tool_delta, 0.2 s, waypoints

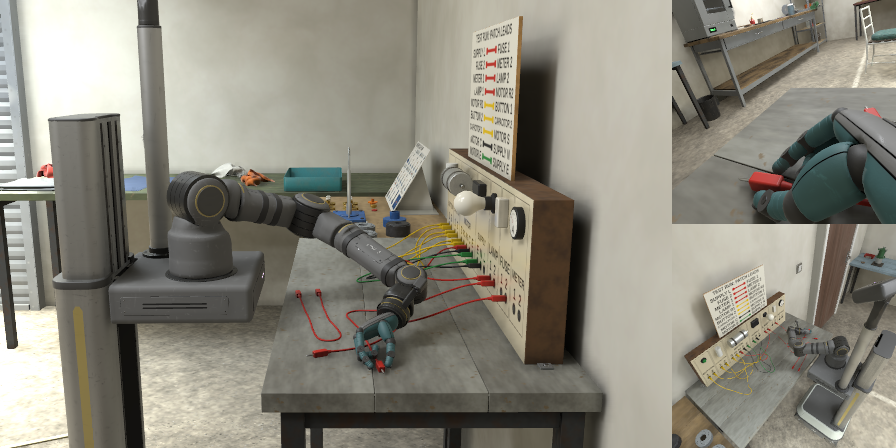R 74 490 1127, 15 53 -84, -99 0 -17, 10, tips 14 23 105, 13 55 105, 5 36 62. Base. Camera 499, 0 21 98, 100 0 0

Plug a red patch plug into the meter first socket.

R499500501500500500493t499504500i500495500m499500500 B500500500
